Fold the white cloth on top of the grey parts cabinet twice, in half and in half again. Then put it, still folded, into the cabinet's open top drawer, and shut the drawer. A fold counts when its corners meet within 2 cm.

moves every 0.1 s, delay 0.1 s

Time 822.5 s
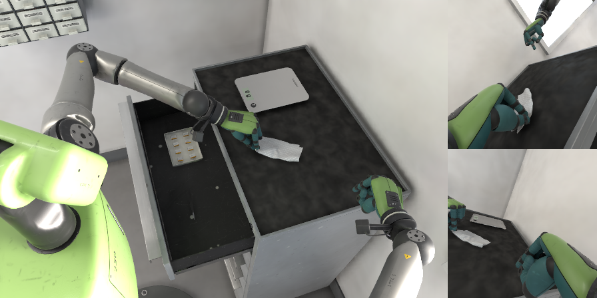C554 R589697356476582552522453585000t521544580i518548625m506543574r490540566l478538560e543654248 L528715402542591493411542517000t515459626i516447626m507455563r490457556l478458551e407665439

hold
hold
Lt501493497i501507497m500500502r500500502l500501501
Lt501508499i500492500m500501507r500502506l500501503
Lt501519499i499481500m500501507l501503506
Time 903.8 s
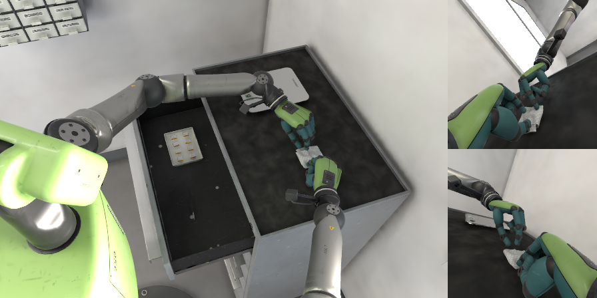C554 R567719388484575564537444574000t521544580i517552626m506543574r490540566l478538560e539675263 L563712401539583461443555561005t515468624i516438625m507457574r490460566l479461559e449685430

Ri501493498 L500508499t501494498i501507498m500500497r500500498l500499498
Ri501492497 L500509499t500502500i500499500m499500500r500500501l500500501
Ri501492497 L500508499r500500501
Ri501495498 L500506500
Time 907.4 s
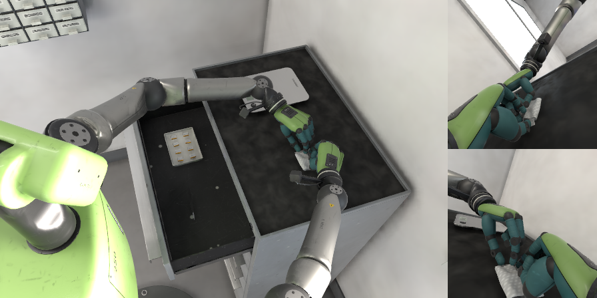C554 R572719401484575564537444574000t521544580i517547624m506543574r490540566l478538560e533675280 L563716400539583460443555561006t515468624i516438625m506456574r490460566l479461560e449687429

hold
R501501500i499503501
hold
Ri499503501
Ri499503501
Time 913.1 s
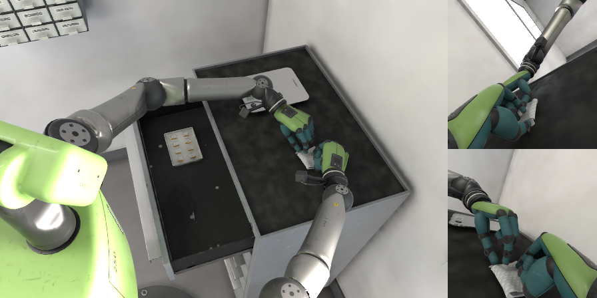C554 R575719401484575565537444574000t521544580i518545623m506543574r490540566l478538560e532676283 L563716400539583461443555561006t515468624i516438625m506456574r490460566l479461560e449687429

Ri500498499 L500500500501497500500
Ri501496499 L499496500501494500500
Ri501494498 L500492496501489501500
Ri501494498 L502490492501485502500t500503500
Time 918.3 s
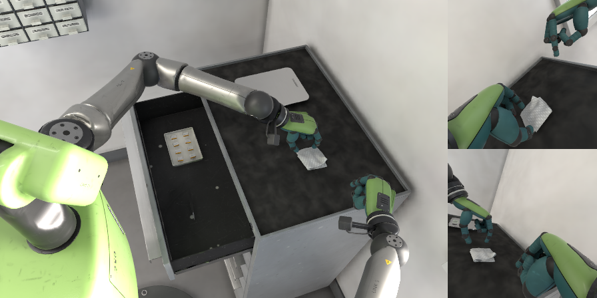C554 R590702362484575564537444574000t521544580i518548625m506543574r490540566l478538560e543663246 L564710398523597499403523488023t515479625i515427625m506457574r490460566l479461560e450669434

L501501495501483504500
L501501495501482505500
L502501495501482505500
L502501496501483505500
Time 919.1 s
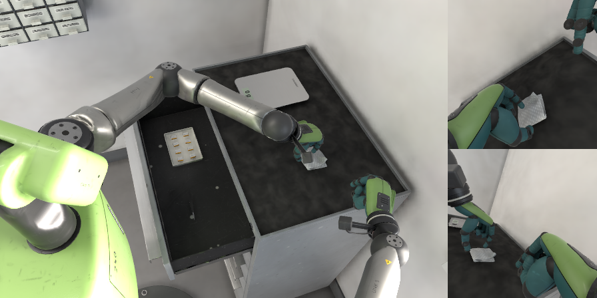C554 R590702362484575564537444574000t521544580i518548625m506543574r490540566l478538560e543663246 L565714395506600505414508450023t515479625i515427625m506457574r490460566l479461560e466671426

hold
L500500500
L499501500
L498505499
L498510498
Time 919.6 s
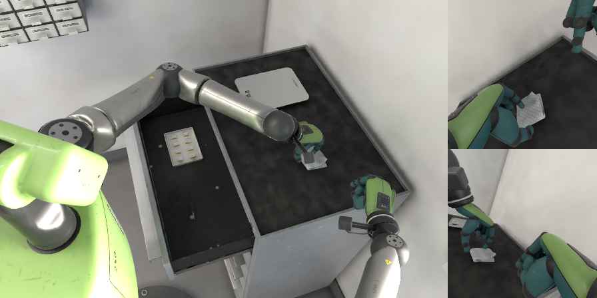C554 R590702362484575564537444574000t521544580i518548625m506543574r490540566l478538560e543663246 L565714395506600504414507450023t515479625i515427625m506457574r490460566l479461560e466671426

L498511499
L499509500
L500507500
L500505499
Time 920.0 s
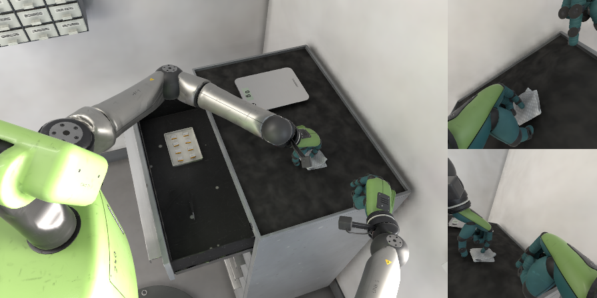C554 R590702362484575564537444574000t521544580i518548625m506543574r490540566l478538560e543663246 L564718394506600504414507450023t515479625i515427625m506457574r490460566l479461560e466673426

hold
hold
L501503501t501495500i500505500
L502503502
L503503502i500505500
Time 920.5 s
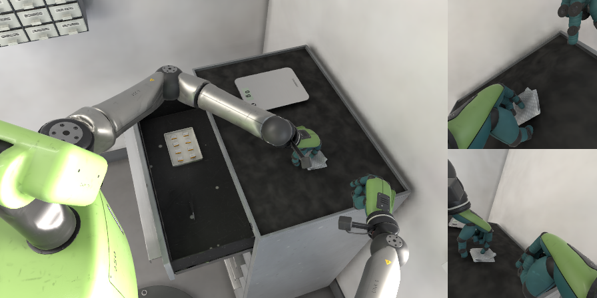C554 R590702362484575564537444574000t521544580i518548625m506543574r490540566l478538560e543663246 L565718394506600504414507450022t515479624i515428625m506457574r490460566l479461560e466674426

L504503503t500495500i499505500
L505503503t500495500i500505500
L505503503t500495500i500506500e503497499
L505503502t500494500i500506500
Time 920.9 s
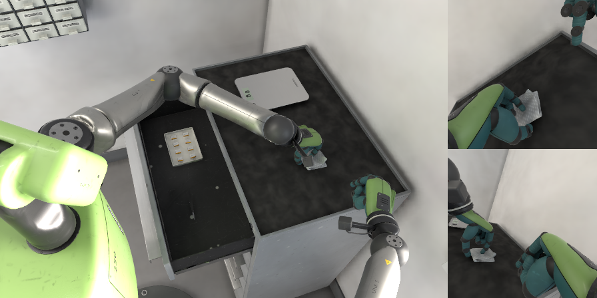C554 R590702362484575564537444574000t521544580i518548625m506543574r490540566l478538560e543663246 L566718395505600504414507450015t515476625i515434626m506457574r490460566l479461560e466674425

L504503502t500494500i500506500
L503503502t500494500i500506500
L503503502t501493500i501506500
Lt500493500i501506500
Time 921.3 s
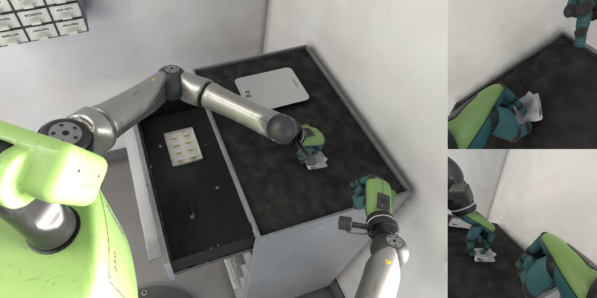C554 R590702362484575564537444574000t521544580i518548625m506543574r490540566l478538560e543663246 L568718396506600504414507450007t515471625i516441626m506457574r490460566l479461560e467672425

Lt500493499i501506499
Lt500492499i501507499
Lt500492499i501506498
hold
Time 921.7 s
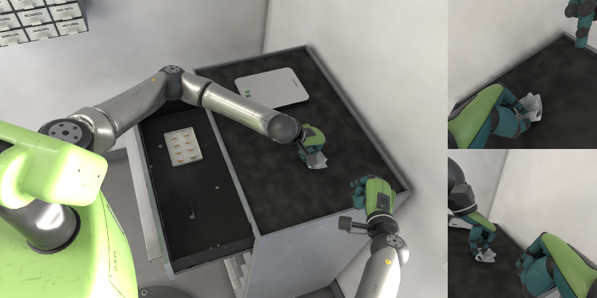C554 R590702362484575564537444574000t521544580i518548625m506543574r490540566l478538560e543663246 L568718396506600504414507450000t514465625i516447626m506457574r490460566l479461560e468673425

L500502500t501494498
L500498501501500499500t502488496i502510497m501500498r500500498l500499498
L499494501501500498500t502483494i502515495m501500497r500500497l501500497
L499489501502500497500t502483494i502516494m500500497r500500497l501500497
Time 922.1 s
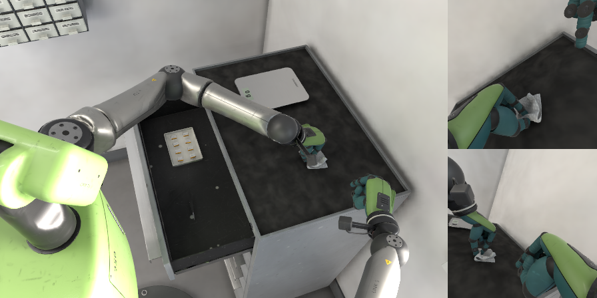C554 R590702362484575564537444574000t521544580i518548625m506543574r490540566l478538560e543663246 L568718396506600505414508450000t514463625i517448626m506457574r490460566l479461559e468672425

L499488500502500497500t503482494m500500497r500500497l501500497
L500492499501500498500i503516494m500500497r500500497
Lm500500497r500500497l500500498
Lt503481494m500500497r500500497l500500498
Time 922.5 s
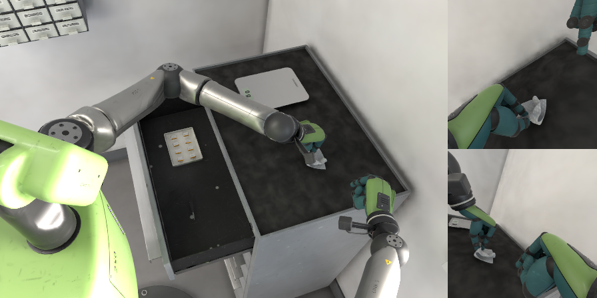C554 R590702362484575564537444574000t521544580i518548625m506543574r490540566l478538560e543663246 L568714396510599507414512450000t514464625i517449625m506457570r490460562l479461556e467671426

Lt503480493i503516493m500500497l500500498
Lm500500497r500499497l500499498
L500499500500501500500t503480494m500500497l500499498
L497492499501506499500t503481494i503514494
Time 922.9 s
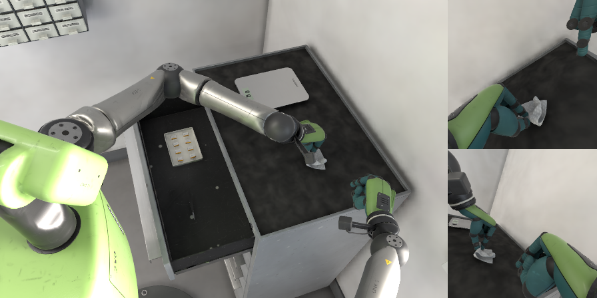C554 R590702362484575564537444574000t521544580i518548625m506543574r490540566l478538560e543663246 L568714396510599507414512450000t514464625i517450625m506456566r490460559l479460553e467671426

L495483499501512498500i502513495m500499498r500499499l500499499
L494480498500515498500t503481494
L494480497500516498500m500499499r500499499l500499499
L495480497501516498500t503482495r499499499
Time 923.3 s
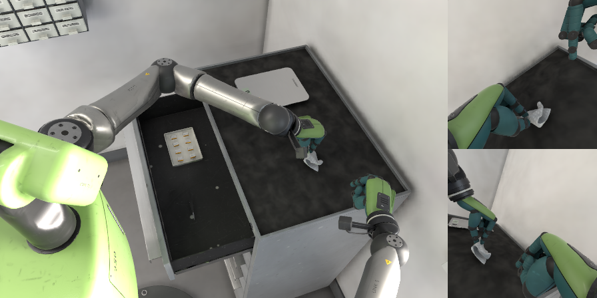C554 R590702362484575564537444574000t521544580i518548625m506543574r490540566l478538560e543663246 L567708395513599506408515464000t513465626i517450625m506456563r490459557l478459551e462669429

L496482498501514498500i502512495
L498489498500508498500r500499499
L499496499
hold
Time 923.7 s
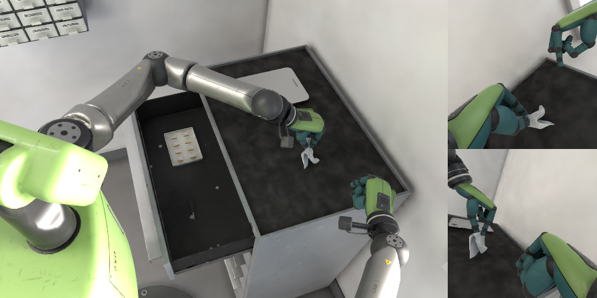C554 R590702362484575564537444574000t521544580i518548625m506543574r490540566l478538560e543663246 L565700394518598505403518482000t513463625i516448626m506455563r490458556l478458551e458666432

Lt503485495
hold
hold
hold
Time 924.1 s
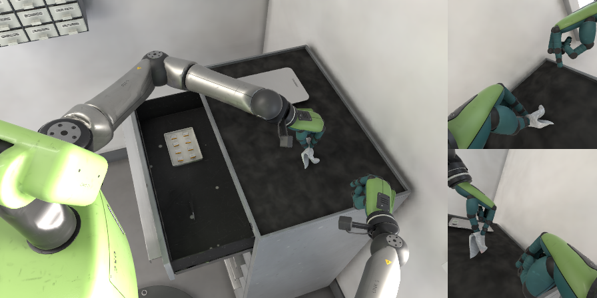C554 R590702362484575564537444574000t521544580i518548625m506543574r490540566l478538560e543663246 L565700394518598504403518482000t513462625i516448626m506455563r490457556l478458551e457666432

hold
hold
hold
L489500493500507500500e491495505
L477499485500514500500
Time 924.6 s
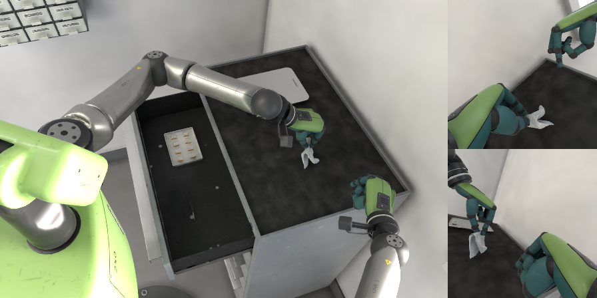C554 R590702362484575564537444574000t521544580i518548625m506543574r490540566l478538560e543663246 L565701394518598504403518482000t513463625i516448626m506455563r490457556l478458551e457666432

L471498483500517500500
L470499482500518500500
L470499482499518500500
L470498482499518500500
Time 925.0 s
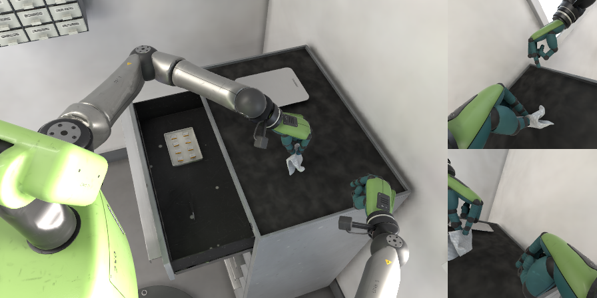C554 R590702362484575564537444574000t521544580i518548625m506543574r490540566l478538560e543663246 L554700386518598500402518506000t513463625i516448626m506455563r490457556l478458551e448664436

L471499483499518500500
L471501483499518500500
L471501484500518500500
L470500484500518500500
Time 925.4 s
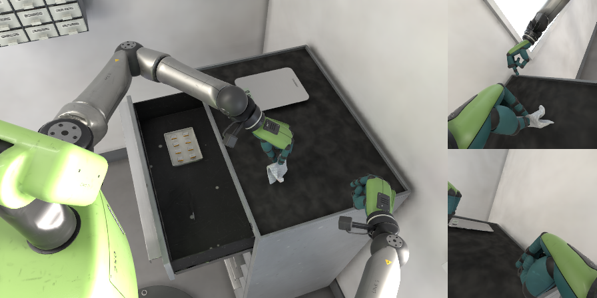C554 R590702362484575564537444574000t521544580i518548625m506543574r490540566l478538560e543663246 L540700378518598495407519532000t514463625i516448626m506455563r490457556l478458551e438663438

L470499484499518500500
L469499483499518500500e483494503
L470499481499518500500e487494502
L471499480500518500500
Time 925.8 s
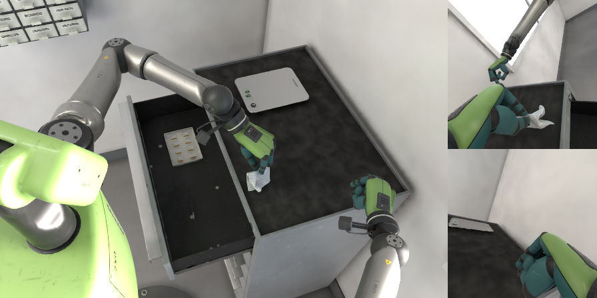C554 R590702362484575564537444574000t521544580i518548625m506543574r490540566l478538560e543663246 L527700370517598490419520556000t514463625i516448626m506455563r490457556l478458551e430662440

L471500481500518500500
L472499482499518501500
L472498482499518501500
L473499482499518500500
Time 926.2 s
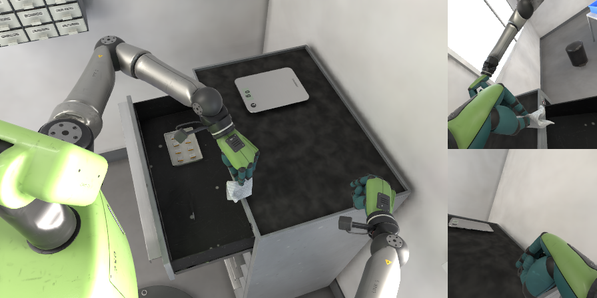C554 R590702362484575564537444574000t521544580i518548625m506543574r490540566l478538560e543663246 L514699361514598485437520575000t514463625i516448626m506455563r490457556l478458551e426661440

L474500483500518500500
L476502485500517500500
L479510486499515500500
L482520487499511500500
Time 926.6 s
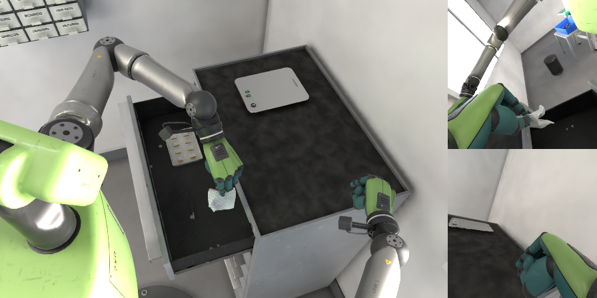C554 R590702362484575564537444574000t521544580i518548625m506543574r490540566l478538560e543663246 L502699353510598482460521589000t514463625i516448626m506455563r490457556l478458551e425662440

L488534490499506500500
L495546493498502500500e501513498
L500551495e504515497
L502550495499500499500e505518496
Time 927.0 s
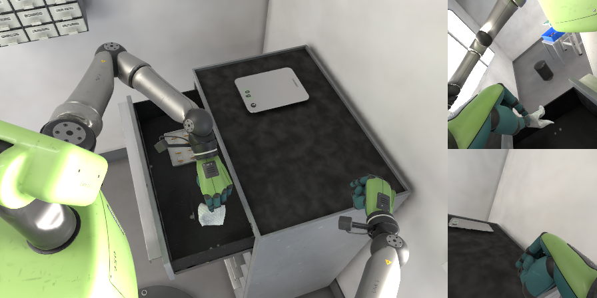C554 R590702362484575564537444574000t521544580i518548625m506543574r490540566l478538560e543663246 L496713348508597479469523593000t514463625i516448626m506455563r490457556l478458551e426666440

L502549496498500499500e505519496
L501547498498500499500
L501541499498500499500
L500534499497500499500
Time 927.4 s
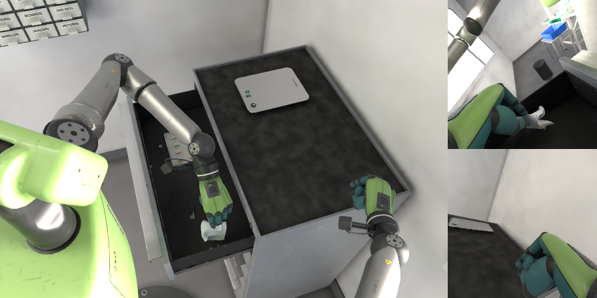C554 R590702362484575564537444574000t521544580i518548625m506543574r490540566l478538560e543663246 L497735347509597476470525592000t514463625i516448626m506455563r490457556l478458551e428675438

L499526502497499499500
L498518505497499498500
L497515509498500499500
L496514512
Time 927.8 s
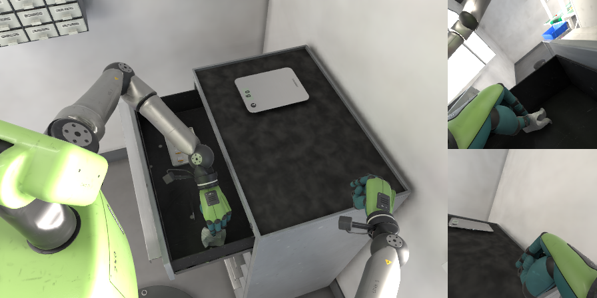C554 R590702362484575564537444574000t521544580i518548625m506543574r490540566l478538560e543663246 L496747347511595472470530590000t514463625i516448626m506455563r490457556l478458551e427680436

L495513514
L495513514
L495513514
L496513514
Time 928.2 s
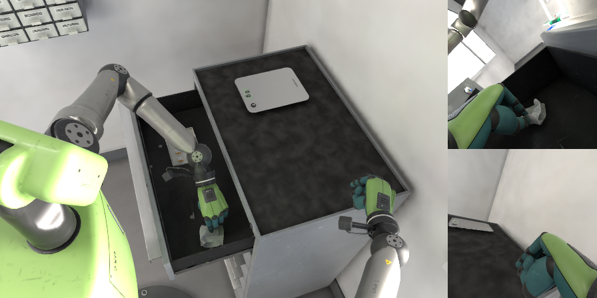C554 R590702362484575564537444574000t521544580i518548625m506543574r490540566l478538560e543663246 L494753353510595471470531590000t514463625i516448626m506455563r490457556l478458551e423681436

L496510511
L497508508
L499504505
hold
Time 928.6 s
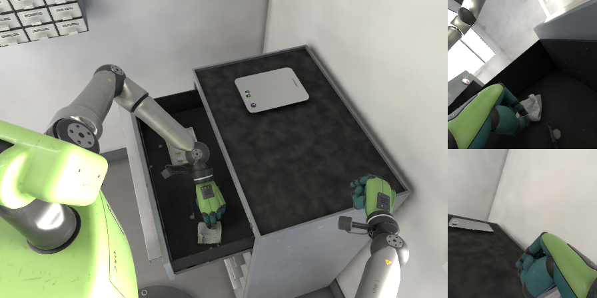C554 R590702362484575564537444574000t521544580i518548625m506543574r490540566l478538560e543663246 L493758358511595471470531590000t514462625i516448626m506455563r490457556l478458551e420682436

hold
L500501500
hold
Lt502492497i502508497m500500503r500501502l500501501
Lt501503499i499495500m500501506r500501504l501501503
Lt501510499i498486500m500503509r500502508l501502507
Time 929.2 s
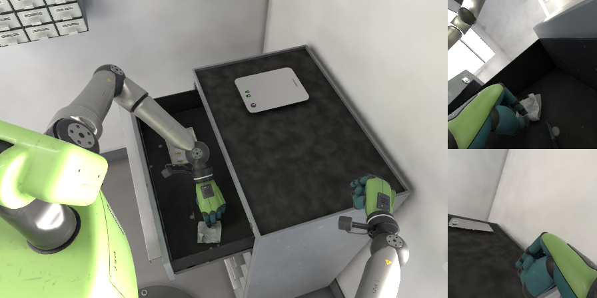C554 R590702362484575564537444574000t521544580i518548625m506543574r490540566l478538560e543663246 L493758358510595471470531590000t514462625i517448626m506455563r490458556l478459551e420682436

Lt501512499i498485499m500501508r500501505l501501505
Lt501513500m500501504
Lt501511501i500496500m500499502r500500502l500500502
Lt500510501
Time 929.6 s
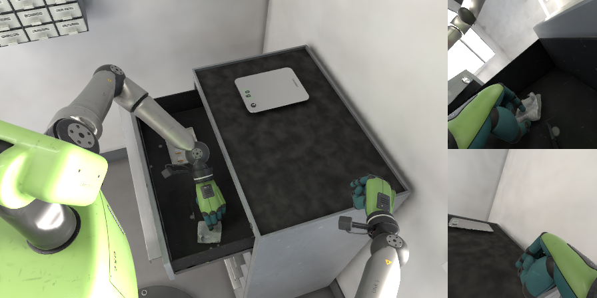C554 R590702362484575564537444574000t521544580i518548625m506543574r490540566l478538560e543663246 L493758358510595471470531590009t515469623i515434625m506457573r490459563l479460557e420682436

Lt500509501m500499501r500500502l500500502
L499498501t500509501r500500502
L499494501t500509502
L499488503501500500500
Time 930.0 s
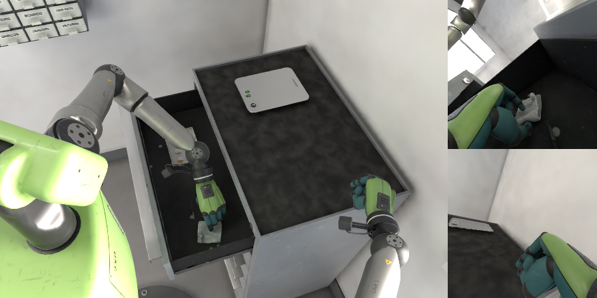C554 R590702362484575564537444574000t521544580i518548625m506543574r490540566l478538560e543663246 L493757358510595471470530590016t515475623i515432625m506457574r490460565l479461559e420682436

L499482505502500500500t500497501
L499479506502500501500t500494500
L498481506502500501500t500494500
L499488504
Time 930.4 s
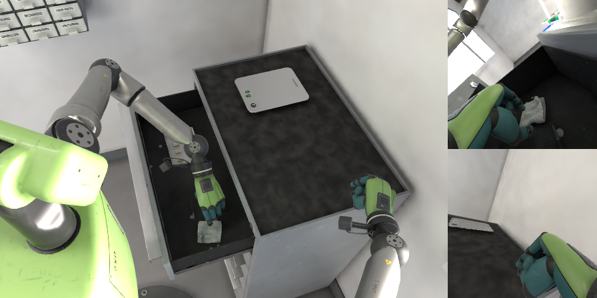C554 R590702362484575564537444574000t521544580i518548625m506543574r490540566l478538560e543663246 L492750360510596474470528591018t515477625i515432625m506456574r490460566l479461559e418677437

L500496501501500500500
L500500500
hold
L501501499501500501500e505498501
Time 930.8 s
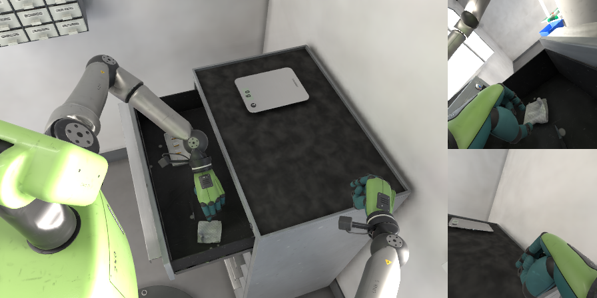C554 R590702362484575564537444574000t521544580i518548625m506543574r490540566l478538560e543663246 L492747361510596475470526592015t515474625i515432625m506456574r490460566l479461559e417675438

L508502496506499503500
L515505492512498504500
L517509488515496505500
L515511487515495506500
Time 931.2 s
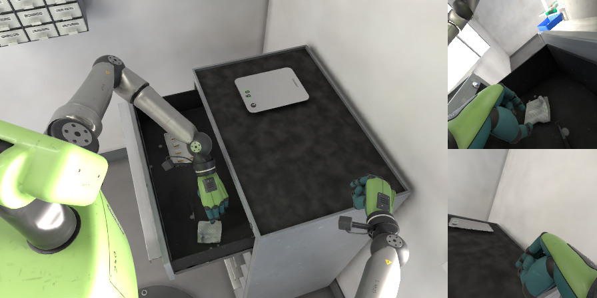C554 R590702362484575564537444574000t521544580i518548625m506543574r490540566l478538560e543663246 L495749360506599484468517593015t515474625i515432625m506456574r490460566l479461559e423676438

L511512489515495506500
L508512493515495505500
L505511495513496505500
L502511496511497505500
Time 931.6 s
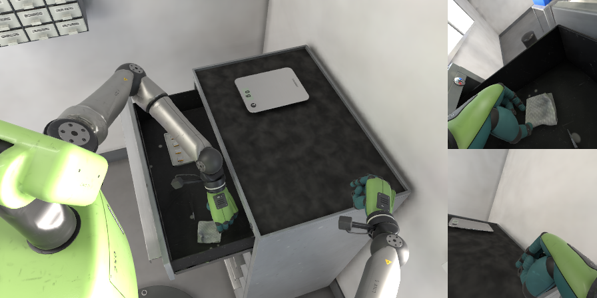C554 R590702362484575564537444574000t521544580i518548625m506543574r490540566l478538560e543663246 L500755356498600507460492592015t515474625i515432625m506456574r490460566l479461559e437681435

L501510498508498503500
L501509500504499501500
hold
L499504501
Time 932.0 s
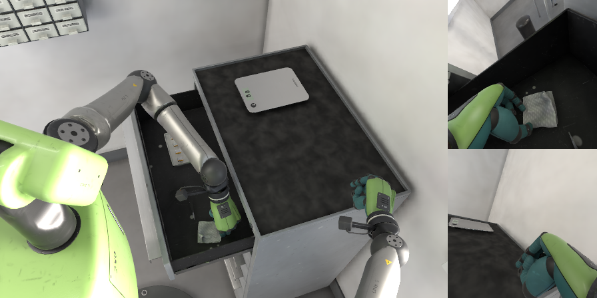C554 R590702362484575564537444574000t521544580i518548625m506543574r490540566l478538560e543663246 L501759356493598518458480589014t515474625i516434625m506456574r490460566l479461559e443684432

Li499497501
hold
Lt500494500
L499504502501500501500t499495500
Lt499495500
Lt500494500
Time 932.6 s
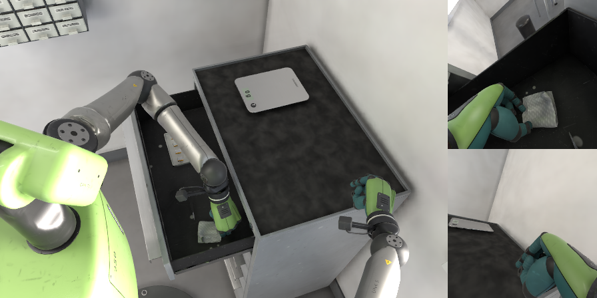C554 R590702362484575564537444574000t521544580i518548625m506543574r490540566l478538560e543663246 L501759356493598519458480589010t515470625i515435625m506456574r490460566l479461559e443684432

Lt501494500
Lt501493499
Lt501493499
hold
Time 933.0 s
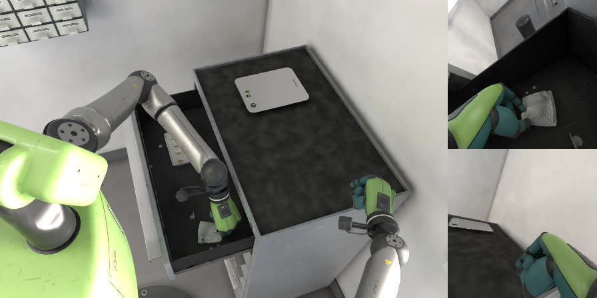C554 R590702362484575564537444574000t521544580i518548625m506543574r490540566l478538560e543663246 L501759356492598519458480589003t516464625i515435625m506456574r490460566l479461559e444684432

hold
hold
hold
L498505502495500498500
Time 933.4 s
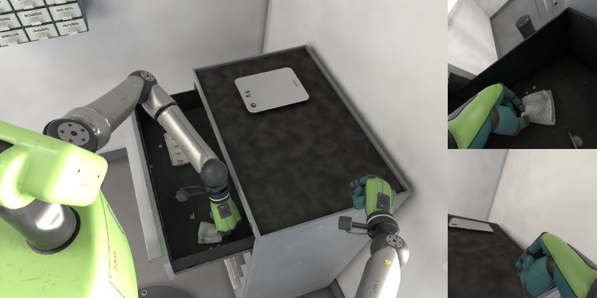C554 R590702362484575564537444574000t521544580i518548625m506543574r490540566l478538560e543663246 L501759356492598519458480589000t516460624i515435625m506456574r490460566l479461559e444684432

L498506503490500496500
L497506504487500495500
L498506503488500494500
L498505502493500496500
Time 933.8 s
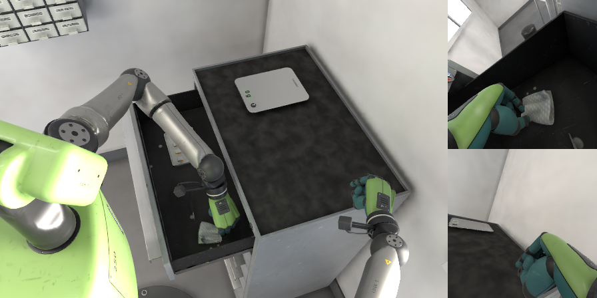C554 R590702362484575564537444574000t521544580i518548625m506543574r490540566l478538560e543663246 L501759356498600506457493590000t516459624i515436625m506456574r490460566l479461559e437683434

L498505502496500499500
L499504502492501497500
L498503502487501494500
L498503503485500493500
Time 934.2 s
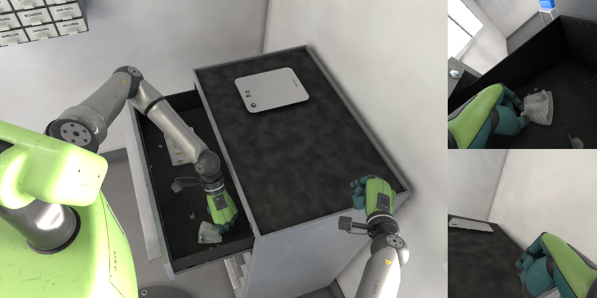C554 R590702362484575564537444574000t521544580i518548625m506543574r490540566l478538560e543663246 L500759356503600495458506591000t516458624i515433626m506456574r490460566l479461559e432682435

L499504503484499493500
L499504504484499493500
L499503504486499493500
L499503503492500496500e490507498
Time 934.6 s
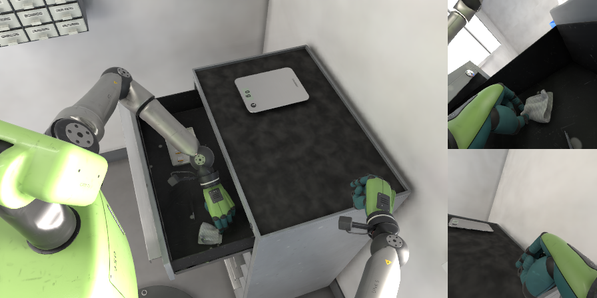C554 R590702362484575564537444574000t521544580i518548625m506543574r490540566l478538560e543663246 L500759356513595473460530586000t516456623i515432626m506456574r490460566l479461559e424684435

L500502501497500498500e498501499
hold
hold
L500497501
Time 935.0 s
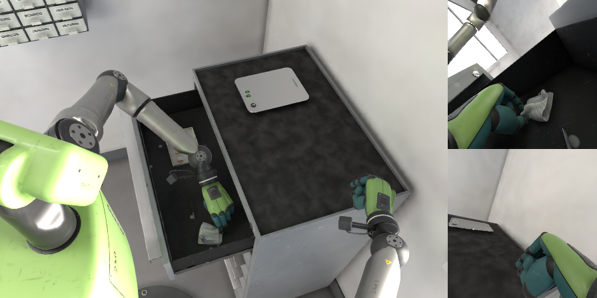C554 R590702362484575564537444574000t521544580i518548625m506543574r490540566l478538560e543663246 L500759356517592466461538584000t516455623i515432626m506456574r490460566l479461559e421686434

L499492502
L496486506
L492482510
L488480514
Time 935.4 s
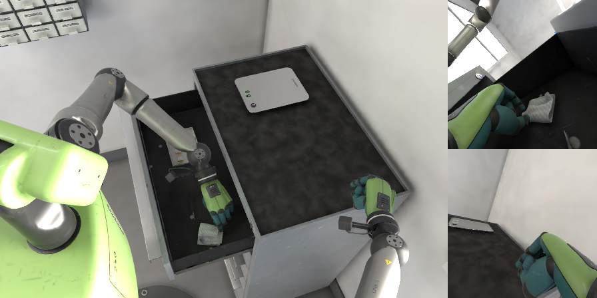C554 R590702362484575564537444574000t521544580i518548625m506543574r490540566l478538560e543663246 L499755358517592466461538584000t516458624i515432626m506456574r490460566l479461559e420683435

L486482516
L491489511
hold
hold
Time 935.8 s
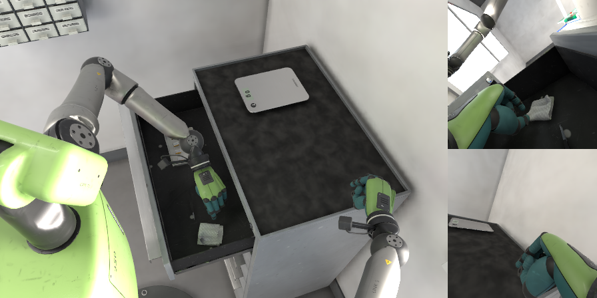C554 R590702362484575564537444574000t521544580i518548625m506543574r490540566l478538560e543663246 L494748363517592466461538584000t516459624i515432626m506456574r490460566l479461559e413676437

hold
L498484498506503503500t499507500i500504499
L496468496512507505500i501507500
L496462496514508505500
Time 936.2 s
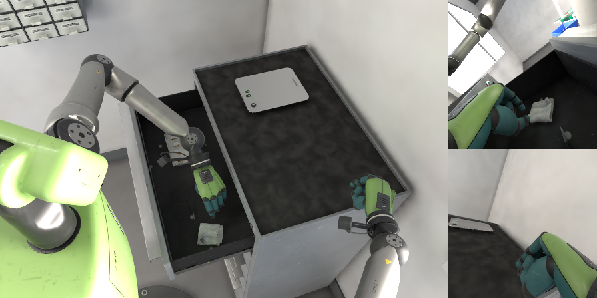C554 R590702362484575564537444574000t521544580i518548625m506543574r490540566l478538560e543663246 L494743363514595471463532587002t516462624i515434625m506456574r490460566l479461559e413674438

L496461496514507505500i501505500
L497457498511504505500t500497500i500503499
L497454499507501503500t500501501i500502500
L497455500505500502500t500501500
